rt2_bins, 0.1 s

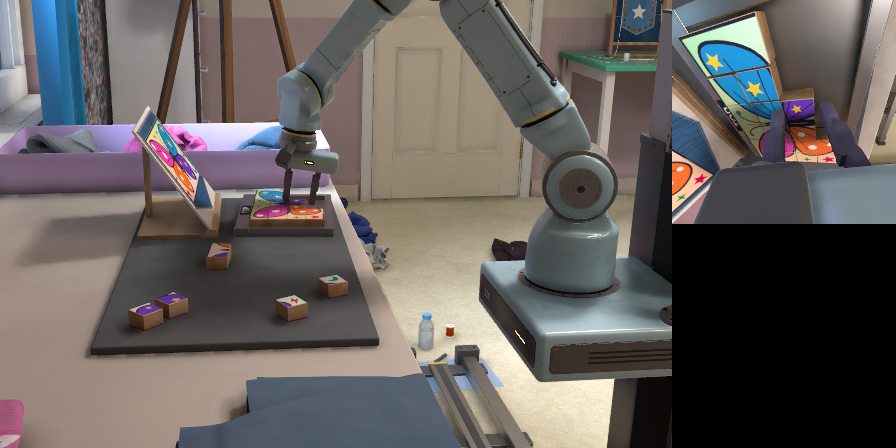R 514 -218 53, 15 -2 -99, -98 9 -15, 36. Camera 625 1346 482, -12 -95 -30, -99 12 1

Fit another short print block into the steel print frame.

0 130 132 134 128 128 126 99
